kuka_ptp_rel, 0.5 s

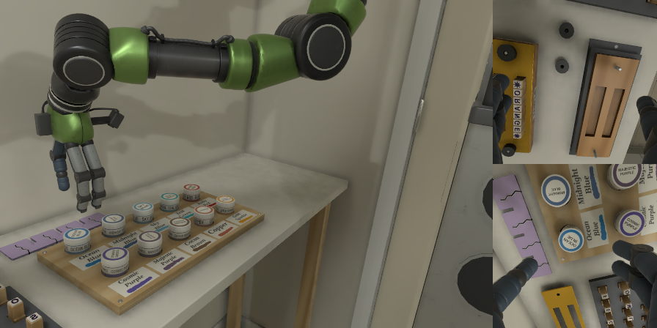R joints -54 24 67 -37 -76 -112, 458 196 126, -2 -2 -100, -99 17 1, 77, tips 0 -48 146, 12 47 147, -12 47 147. L joints 47 42 34 -28 -111 -47, 409 640 118, -7 -8 -99, -100 -5 7, 126, tips 0 75 145, 12 -74 147, -12 -74 147. Torso joints 788. Base. Camera -63 523 378, 49 -81 -31, -84 -54 8

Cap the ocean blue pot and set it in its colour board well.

R: PTP_REL {A1 -4.94, A2 -4.66, A3 11.83, A4 -0.60, A5 -8.69, A6 -0.36}
R: GRIP(85.4)
R: SET_thumb({thumb_x 0.0, thumb_y -1.0, thumb_z 0.1})
L: PTP_REL {A1 -0.04, A2 0.13, A3 -0.27, A4 0.02, A5 0.09, A6 0.10}
